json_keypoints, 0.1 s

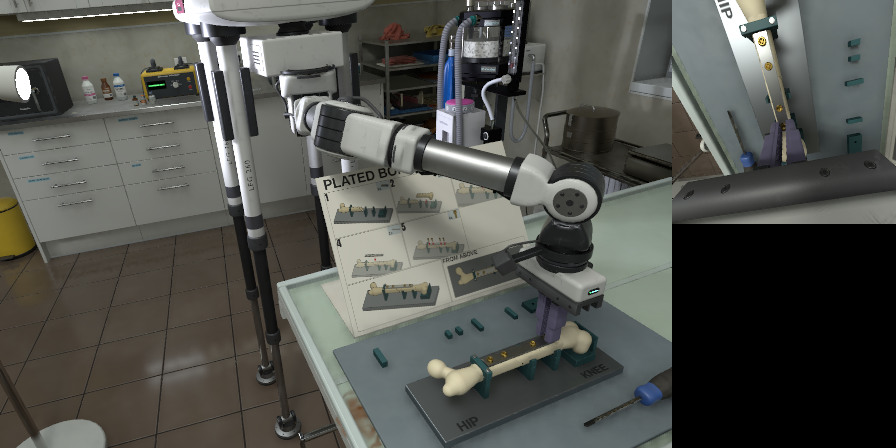R 909 83 91, 0 0 -100, -100 8 0, 7. Base. Camera 1256 -398 552, -82 35 -45, 43 90 -7
{"arm": {"points": [908.9, 83.0, 211.4, 922.2, 81.6, 91.4, 894.9, 83.8, 91.4]}, "base": [0.0, 0.0, 0.000]}

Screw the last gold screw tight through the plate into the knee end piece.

{"arm": {"points": [909.2, 81.4, 211.4, 924.8, 71.6, 91.3, 892.8, 90.9, 91.4]}, "base": [0.0, -0.1, 0.000]}
